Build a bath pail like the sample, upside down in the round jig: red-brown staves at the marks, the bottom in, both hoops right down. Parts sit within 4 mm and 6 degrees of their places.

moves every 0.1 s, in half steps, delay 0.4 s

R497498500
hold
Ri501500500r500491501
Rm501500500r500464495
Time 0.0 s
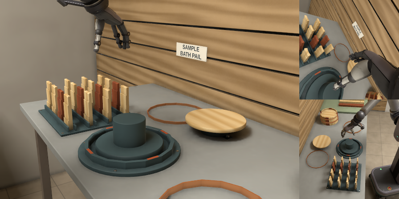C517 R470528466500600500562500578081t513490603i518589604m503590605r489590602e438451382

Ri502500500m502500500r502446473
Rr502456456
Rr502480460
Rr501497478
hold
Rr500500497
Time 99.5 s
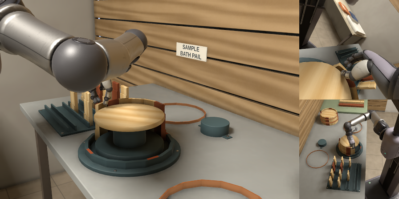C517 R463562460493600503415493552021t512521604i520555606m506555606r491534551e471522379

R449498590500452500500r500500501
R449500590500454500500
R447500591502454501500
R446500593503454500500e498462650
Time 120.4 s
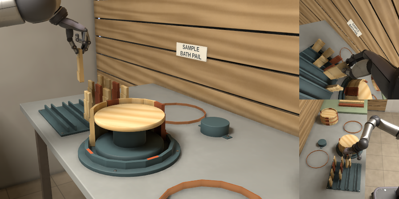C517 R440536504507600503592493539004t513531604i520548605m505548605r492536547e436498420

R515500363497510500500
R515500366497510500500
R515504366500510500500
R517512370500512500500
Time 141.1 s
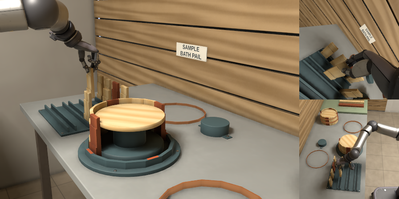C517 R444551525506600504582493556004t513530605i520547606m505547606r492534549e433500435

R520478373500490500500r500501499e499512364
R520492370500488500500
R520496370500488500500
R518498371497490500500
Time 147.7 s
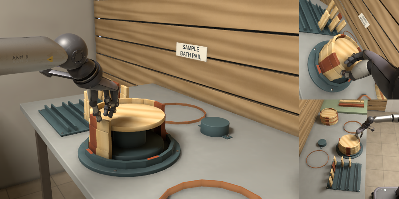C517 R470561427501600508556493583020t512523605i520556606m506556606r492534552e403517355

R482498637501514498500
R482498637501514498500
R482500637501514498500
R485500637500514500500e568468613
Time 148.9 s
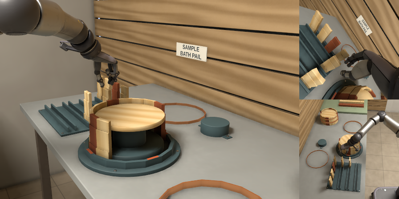C517 R463559496504600505575493566020t512523605i520556606m506555605r492534555e436501405

R483502630500514497500
R485518608500512497500
R487534580501510498500
R492540542
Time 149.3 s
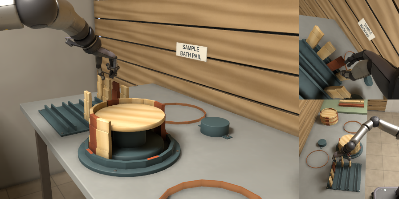C517 R460559520505600504580494559020t512523605i520556606m506555605r492534555e435501430

R496536517
R497522503
R498510499
hold
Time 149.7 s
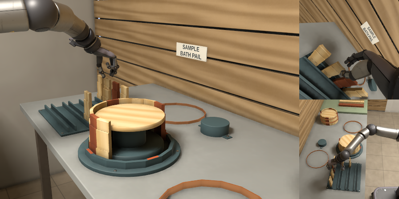C517 R458564536505600504584493554020t512523605i520556606m506555605r492534555e429506447

hold
hold
hold
R497498497
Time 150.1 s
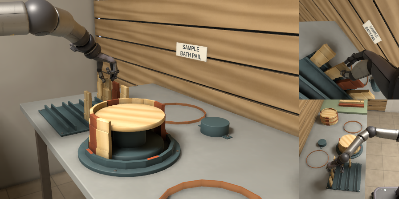C517 R458567536506600504584493554020t512523605i520556606m506555605r492534555e429507448

hold
hold
R498496499
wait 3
R496504502498500499500t500506500i500494500m500495500
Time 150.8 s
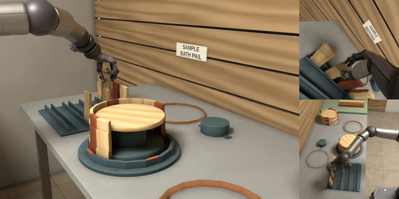C517 R458567536506600504584493554020t512523605i520556606m506555605r492534555e429507448

R496508502
R494508501t500506500i500493500m500495500
Rt500506500i500493500m500495500
R497500500t500505499i500493499m500495500
Rt500501499i500497499m500495500
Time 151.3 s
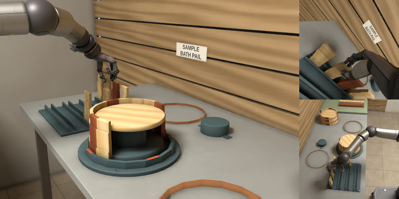C517 R458568536506600504584493554012t512527605i520552606m506552605r492534555e428507448

Rt500505498i499496498m499499499
Rt501511497i499496498m499498498r500500499
Rt502515495i498494498m499497497r500500497
Rm500496498
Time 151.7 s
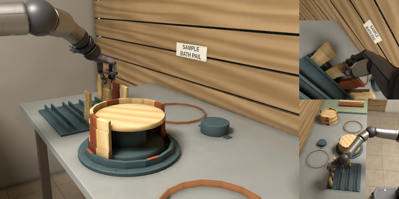C517 R458568536506600504584493554006t512529605i521547606m506547606r492534555e428507448

Rt502512496m500495498
R497496500i499492497r500500498
R497486500r500500498
R497472500
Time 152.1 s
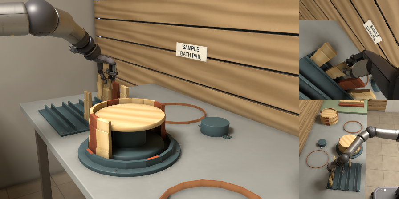C517 R458569536506600504584493554004t512531604i520547606m505548605r492534553e428507449

R497444500500498500500t501512496r500500498e503480490
R497418497499494502500e504468485
R497392497499490502500e504456483
R498376496500486500500t502512496i498494498r500501498e503450477
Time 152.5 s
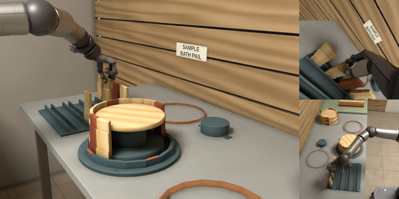C517 R458567536506600504584493554004t513531604i521547606m505548605r492534550e428506448

R500370484500484500500
R503376464500482500500
R508402429500482500500
R514434399500482500500r500501499e528476389
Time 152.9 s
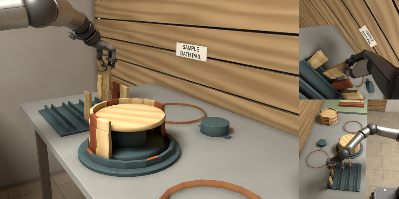C517 R458550536505600504581493558004t512531604i521547606m505548605r492534549e429500445

R516466377500482500500e528496369
R518484369500482500500e520508363
R518494369500482500500e510518362
R519498367500484500500
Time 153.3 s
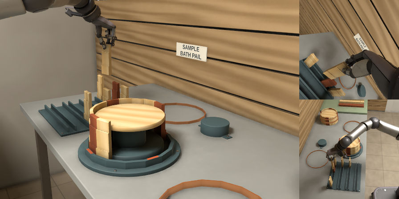C517 R460533526505600504574493567004t512531604i520547606m505548605r492535547e432492433

R518500369499482502500
R517500367499482502500
R517498367499482502500
R519498367500482500500
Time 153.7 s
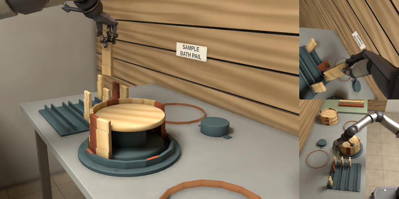C517 R464531503505600505566493574004t512531604i520547606m505548605r492536547e435494408

R519498367500482500500
R519498367500482500500
R518500369497484500500
R518498369498482499500
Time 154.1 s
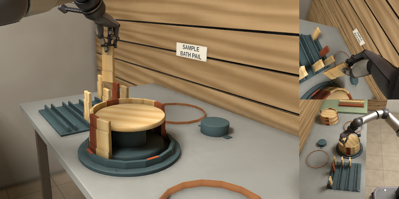C517 R468531479504600506558493581004t512531604i520547606m505548605r492536547e430499387

R518498369500482500500m499494497
R521498368500482500500
R521498368499482502500
R521500368497482500500
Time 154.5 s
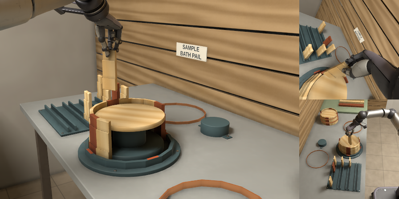C517 R471531456504600506549493587004t512531604i520547606m505548605r492536547e421505371

R518506371498482499500
R518518379498482499500
R513556413500482500500
R508594452500482500500
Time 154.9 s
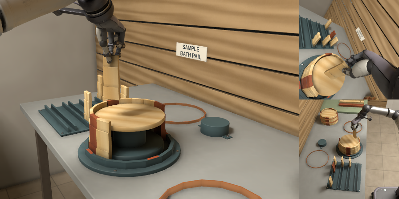C517 R475531432503600507539493592004t512531604i520547606m505548605r492536547e413511362

R503620484499482502500
R500624497497484500500
R499604502498488499500
R499578502
